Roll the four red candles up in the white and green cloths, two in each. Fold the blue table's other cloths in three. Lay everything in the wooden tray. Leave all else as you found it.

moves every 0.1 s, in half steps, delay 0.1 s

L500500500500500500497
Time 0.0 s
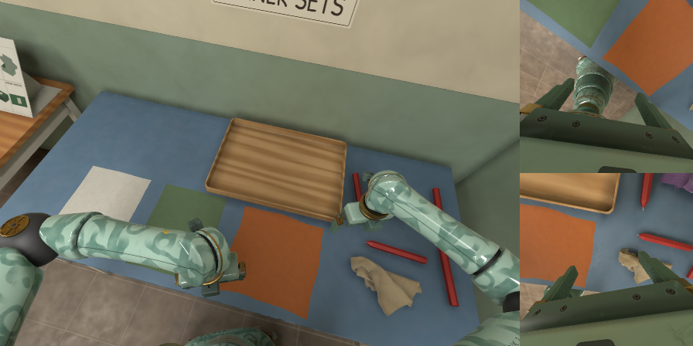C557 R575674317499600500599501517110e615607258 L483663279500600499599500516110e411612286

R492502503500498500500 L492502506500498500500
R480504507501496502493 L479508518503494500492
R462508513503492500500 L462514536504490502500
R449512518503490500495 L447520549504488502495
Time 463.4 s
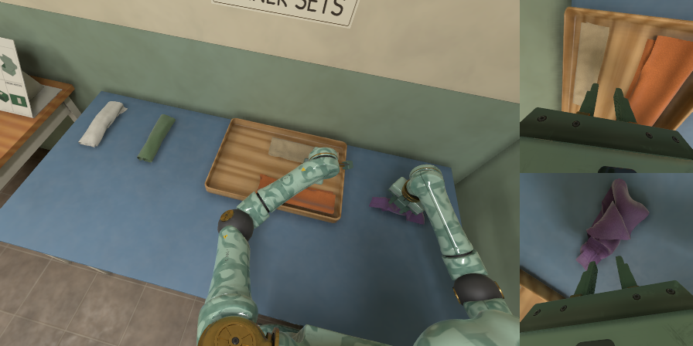C557 R630700349515598511557500418034e641665276 L557693378511586549481550416029e493660311

R500500503496536508500
R500502503498534507500
R500504503498534507500
R500506503499536506500
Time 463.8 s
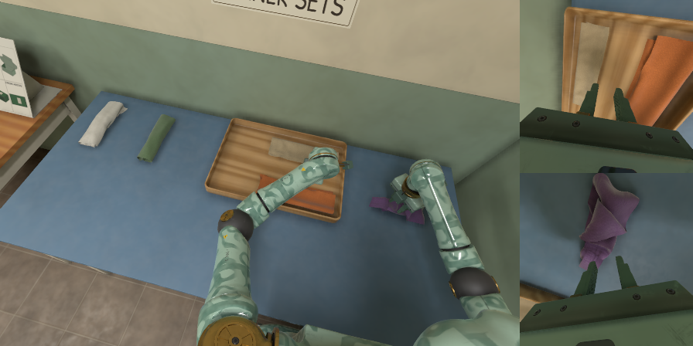C557 R630700349511599504533501406034e638663278 L557693378511586549481550416029e493660311

R498506504500536507500
R501508504500534507500
R501510504498534507500
R501512504498534507500
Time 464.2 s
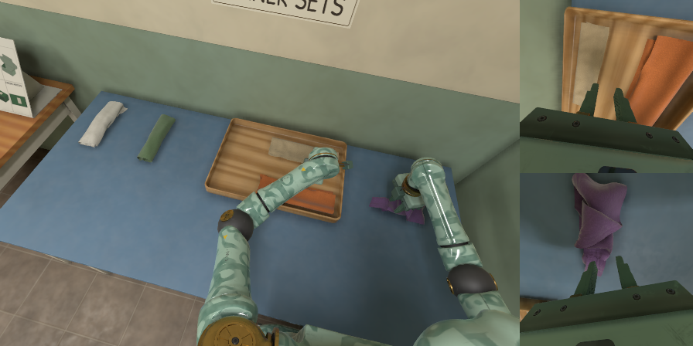C557 R630702351506600501507501400034e637662280 L557693378511586549481550416029e493660311

R499510506500534507500
R501510504500534507500
R501508502499528506500
R500506503498520504500
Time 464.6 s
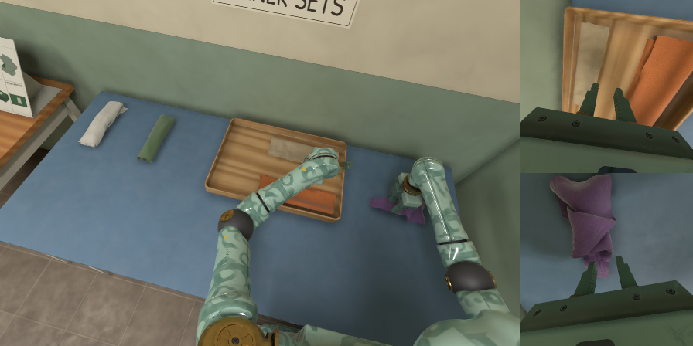C557 R631705352501600500483500402034e635660281 L557693378511586549481550416029e493660311

R500502500500510503500
R499500498
hold
hold
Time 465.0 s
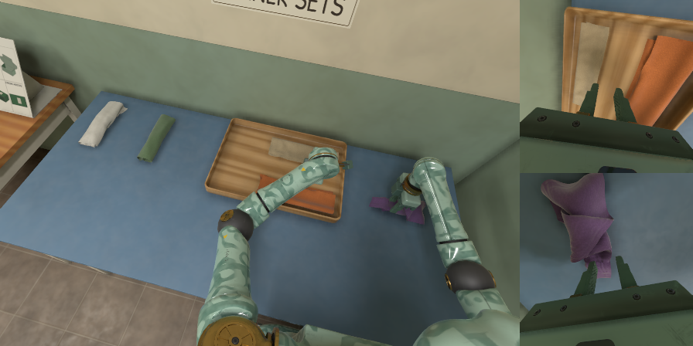C557 R630705352499600499478499402034e635660281 L557693378511586549481550416029e493660311

hold
B503500500
B506500500
B508500500
B506500500
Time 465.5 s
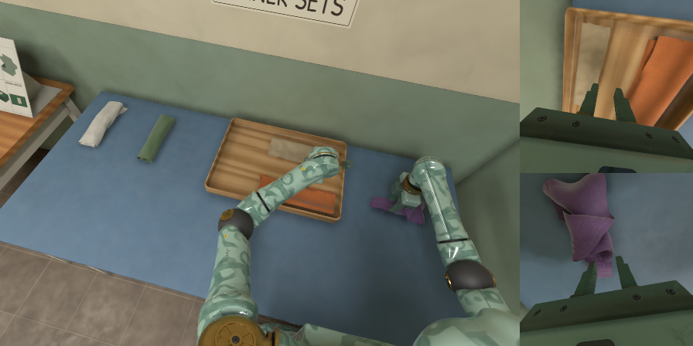C557 R631705354500600499478499402034e636660283 L557693380511586549481550416029e494660313

hold
hold
hold
hold
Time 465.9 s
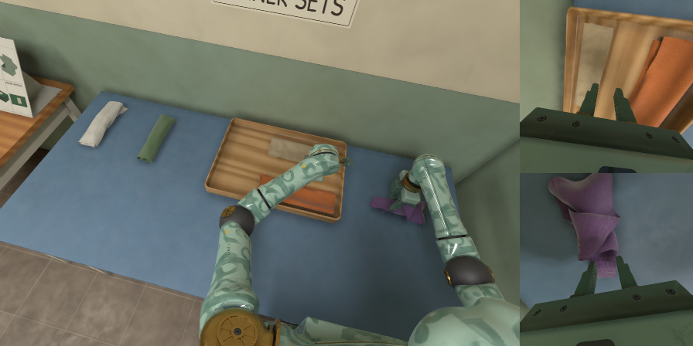C557 R631705354500600499478499402034e636660283 L558693381511586549481550416029e494660314

hold
R491498502502502499500
R479498505502506499497
R470502510504510499500
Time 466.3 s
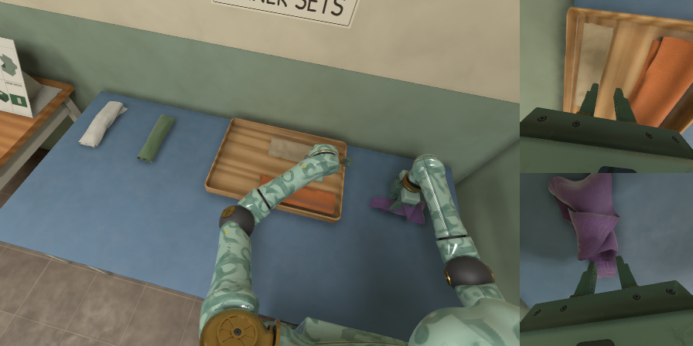C557 R630705355500600500477500403034e635660284 L558693381511586549481550416029e494660314

R465504513506512498496
R465506513506514498500
R469506512503512498500
R474514512502508499500
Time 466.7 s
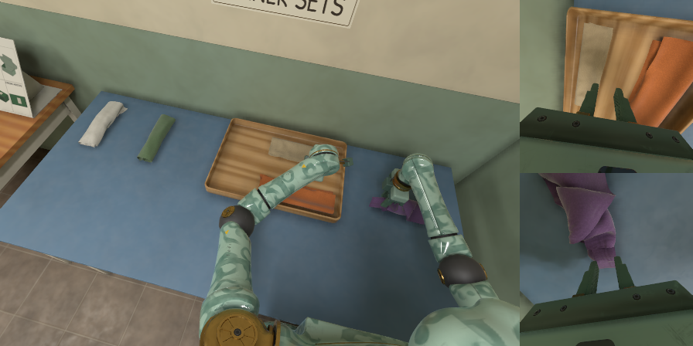C557 R623706358501600503468503405029e630660285 L558693381511586549481550416029e494660314

R475520511
R483522507
R489518505
R496510501
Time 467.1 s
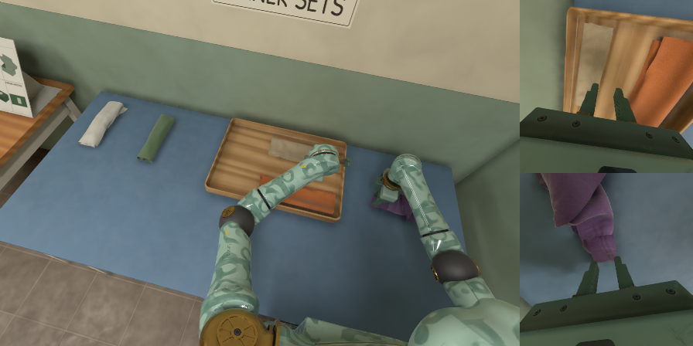C557 R618711360501600503466504406029e627659287 L558693381511586549481550416029e494660314

hold
hold
hold
R500506500
